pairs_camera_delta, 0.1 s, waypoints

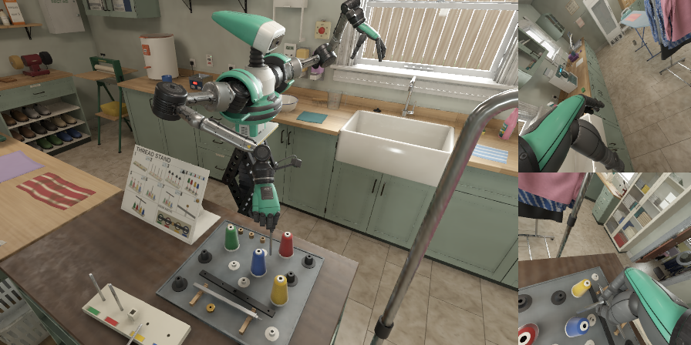R 36 165 842, 0 84 54, 12 54 -83, 0, tips 15 34 125, 17 52 126, 6 44 66, -10 40 58, -21 39 54. L 471 -504 1224, 0 84 54, -91 -23 35, 96, tips 15 12 123, 21 -106 124, 4 -106 125, -13 -107 122, -28 -104 102. Base. Camera 826, 1 -84 -53

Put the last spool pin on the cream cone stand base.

R: position x=-62 y=+37 z=-31 rotation rx=+0.0 ry=+2.8 rz=+1.7 thumb thumb_x=+1 thumb_y=+10 thumb_z=-3 index index_x=+1 index_y=-3 index_z=-2 middle middle_x=+0 middle_y=+0 middle_z=+0 ring ring_x=-1 ring_y=+1 ring_z=+0 little little_x=+1 little_y=+0 little_z=+1 | L: position x=+1 y=+0 z=+0 rotation rx=-0.3 ry=-0.1 rz=+0.2 | base forward=+0 left=+0 turn_left=+0.0
